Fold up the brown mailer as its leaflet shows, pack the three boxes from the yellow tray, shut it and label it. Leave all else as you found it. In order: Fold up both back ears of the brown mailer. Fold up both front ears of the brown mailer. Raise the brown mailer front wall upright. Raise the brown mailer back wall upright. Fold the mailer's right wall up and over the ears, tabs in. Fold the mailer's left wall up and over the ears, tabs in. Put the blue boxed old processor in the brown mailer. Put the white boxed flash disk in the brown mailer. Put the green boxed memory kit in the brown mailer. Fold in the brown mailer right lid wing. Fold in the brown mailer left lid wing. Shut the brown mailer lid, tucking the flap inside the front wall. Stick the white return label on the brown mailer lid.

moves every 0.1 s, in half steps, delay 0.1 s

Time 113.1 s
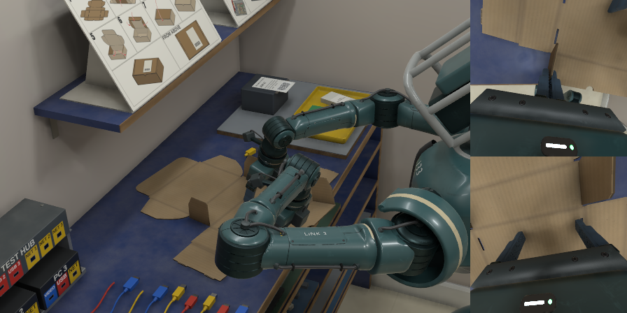C531 R502755621478596516558500582100e583704642 L508744565476596517559500581003e493686487

R502538499 L461484530512498516500
L460490533515498517500
L462496532515498517500
L462504532514498515500
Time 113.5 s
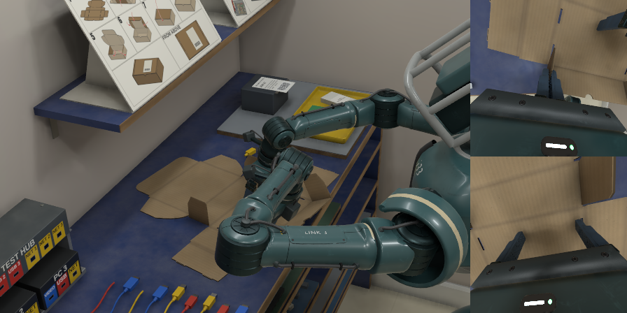C531 R502755621477596517558500581100e583704642 L502741570468592523559501581003e493686487

L464510531514498515500e499502507
L467514527511498514500
L470520526511498513500
L470524526511498513500
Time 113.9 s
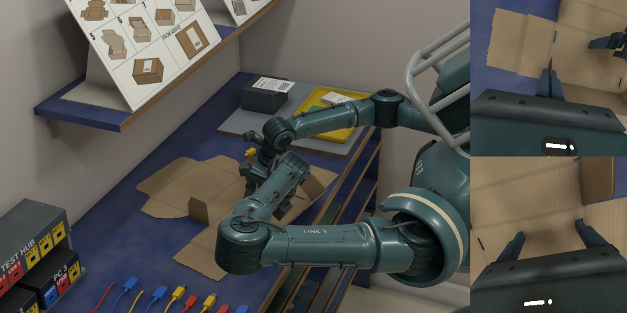C531 R502755621477596517558500581100e583704642 L496741574459587529559501581003e493686488

L468528526510498511500
L467530527509498509500
L467532527505498506500
L467534527
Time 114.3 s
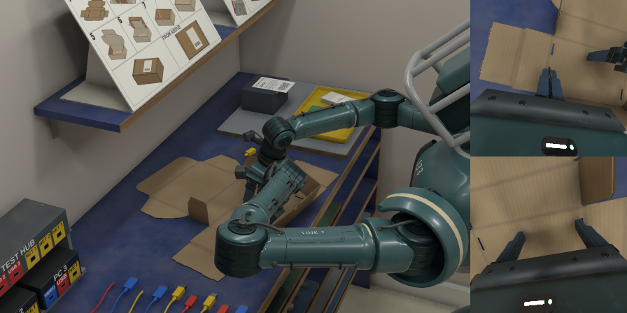C531 R502755621477596517558500581100e583704642 L489745578452581534559500581003e492690490

L470532526
L472530525
L476528520
L478526519
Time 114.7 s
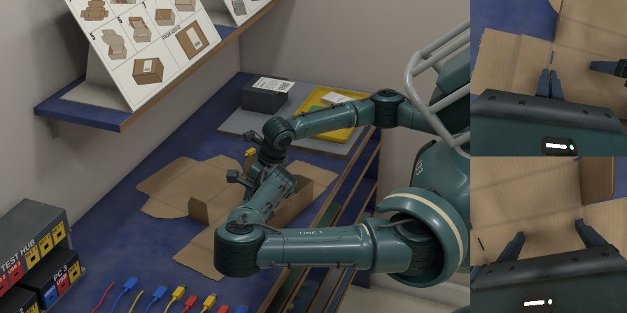C531 R502755621477596517558500581100e583704642 L485749582452581534559501581003e492692492

L484528517
L486534513
L493530508502498499507
L496524506
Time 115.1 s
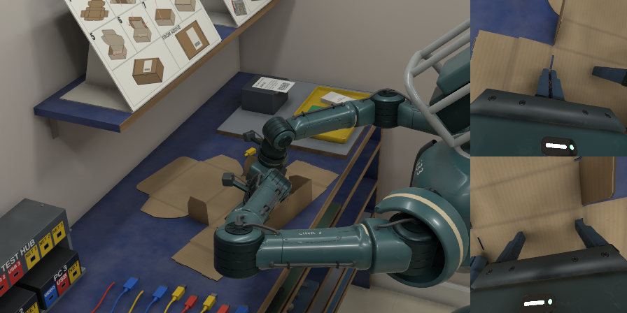C531 R502755621477596517558500581100e583704642 L482752584451580535559501581003e491694494

hold
hold
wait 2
L496504502
hold
